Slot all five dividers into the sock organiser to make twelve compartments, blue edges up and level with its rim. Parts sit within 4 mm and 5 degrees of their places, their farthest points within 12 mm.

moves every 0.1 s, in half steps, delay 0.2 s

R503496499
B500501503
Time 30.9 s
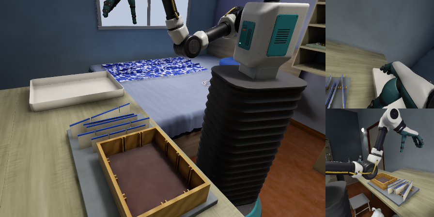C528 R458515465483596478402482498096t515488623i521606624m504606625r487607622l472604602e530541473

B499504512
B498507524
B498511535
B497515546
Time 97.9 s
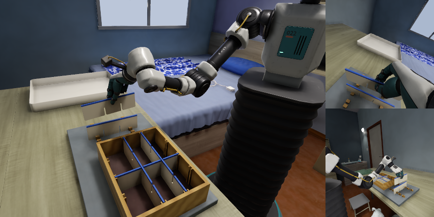C528 R459584414470595491452493587000t515540624i523553626m506554625r490542556l478541551e544573440

R572496404
R571498406497502501500
R570500408497502501500
R568504414497500501500
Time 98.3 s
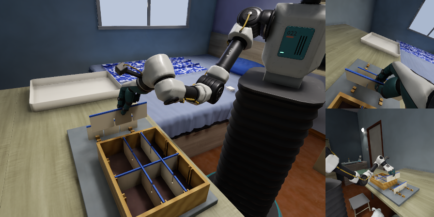C528 R472584397469595490453494588000t515540624i523553626m506554625r490542556l478542551e553573429

R562508420497500503500
R547508438
R530504462
R517500483
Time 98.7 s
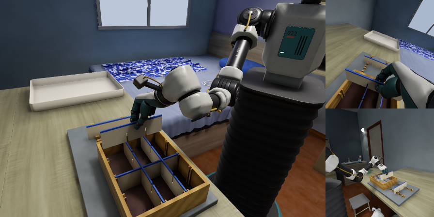C528 R487586376467594489454494588000t515540624i523553626m506554625r490542556l478542551e565568415

R508498494
hold
hold
R504502501499500502500
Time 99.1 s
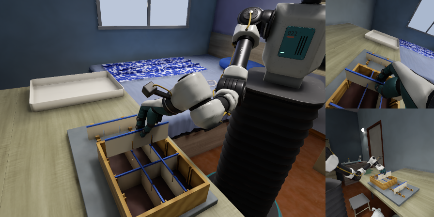C528 R489587372467594489454495588000t515540624i523553626m506554625r490542556l478542551e566567413

R504510501
R502512501499500502500
R502510501
R503510503
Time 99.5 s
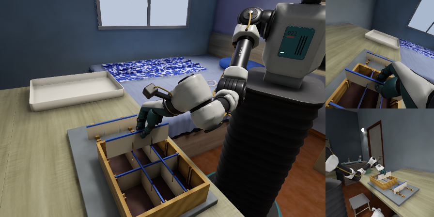C528 R489588372467594488454495588000t515540624i523553626m506554625r490542556l478542551e567568414

R504510501
hold
hold
hold
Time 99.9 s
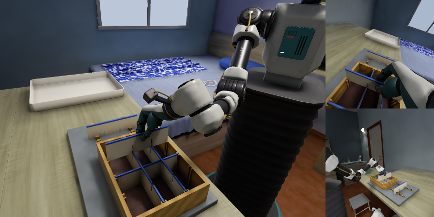C528 R489591372466593488454494589000t515540624i523553626m506554625r490542556l478542551e567569414

R502502501t503524489i498487494m499489494l500500501
Rt505532483i496483492m499485492
R502506501t505533483r500501500
R502512501t505533482
R502516501i492486493
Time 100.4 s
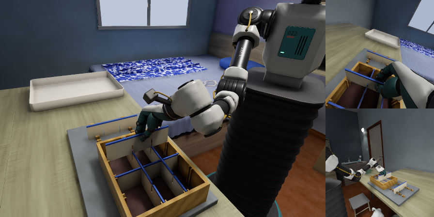C528 R489591372466593488454495589000t516539624i528551625m504552624r490542556l478542551e567569415

R504522501i492486493l500500499
R502524501
R502524501
R502518501i491485492
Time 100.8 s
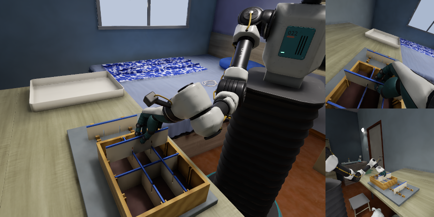C528 R489593372466593488454495589000t516539624i528551625m503552624r490543556l478542551e567569415

hold
hold
hold
R502514501498500499500i491483492
R501520503496500501500
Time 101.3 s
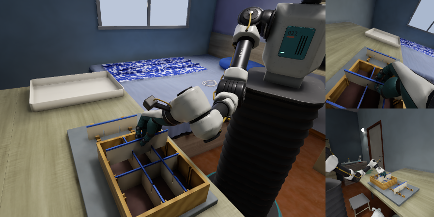C528 R489595372466593488454495589000t516539624i528551625m503552624r490543556l478542551e567569415

R501528504496500501500
R503536503496500501500
R503540503
R504540501498500499500t505534482i494482490m502486492
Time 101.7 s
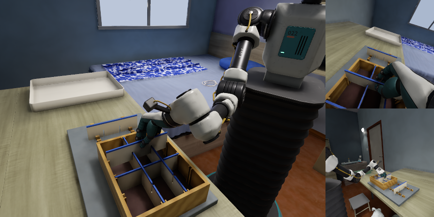C528 R489599372465592485454497589000t515540624i525551625m503552624r490543556l478542551e568571417

R504538501
R504536501
R504528501i496482491m500487493
R504518501
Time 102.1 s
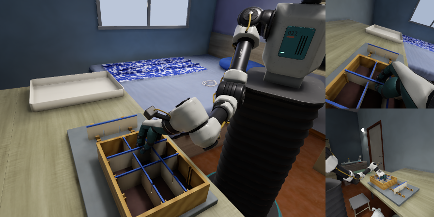C528 R489605373465592484454498589000t515540624i522552625m506553624r490543556l478542551e569573418

R506514502
hold
hold
R504508501t503526488i496486493m499490495
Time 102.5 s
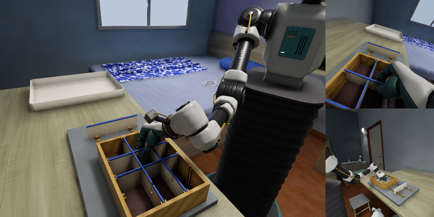C528 R489606373465592484454498589000t516540624i524552625m506553624r490543556l478542551e569573418

R504502501t501509497i498495498m500497499
R504498501t500499500i500501500m500501500
R504494501t500497500i500503500m500503500
R504488501t500495500i500505500m500505500
R504476501t500493500i500510500m500508500r500498503l501498504
R502456501i500507500r500497504l500499503
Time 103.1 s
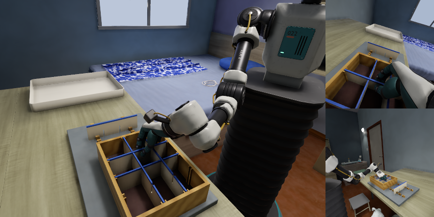C528 R489606373465592484454498589003t516537624i524554625m506555624r490543556l478542551e569573418

R501442503t500497500m500504501r500498506l501498506
R495434509501500498500m500501501
R484440520504500495500r500500502l501500502
R467452539507500492500r500500502l500500502
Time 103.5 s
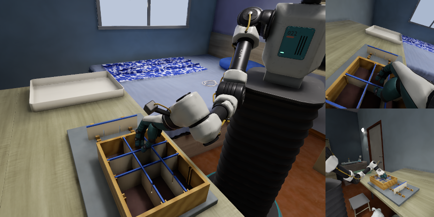C528 R489597373466592484454498589016t515531624i524562625m506562625r490540561l478540555e568571417

R453468556508498488500r500500502
R445484567510498484500
R438492574512498483500r500500502l500500502
R435498577514498484500r500500502
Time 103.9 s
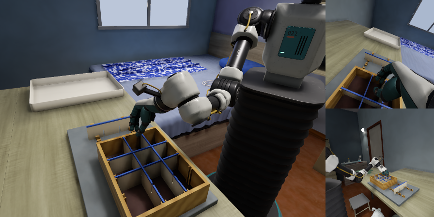C528 R483589380471595488454497589016t515531624i524562625m506562625r490540563l478539558e561570419

R437502576512498483500l501500501
R437510577512500483500
R437516576512500485500
R445522567511498487500
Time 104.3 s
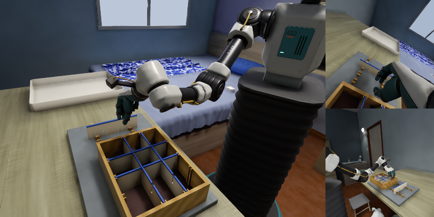C528 R469590396484599496452496587016t515531624i524562625m506562625r490540566l478539559e548567426

R452524557510498489500
R467516539507498492500
R483508524504500495500
R496502511503500499500
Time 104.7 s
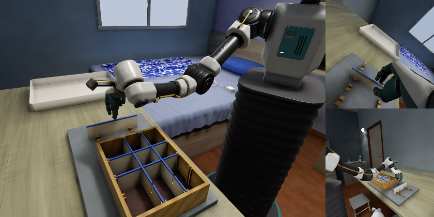C528 R457595411494600504450494587016t515531624i524562625m506562625r490541566l479539559e538563432

R501498503
hold
hold
R502504501
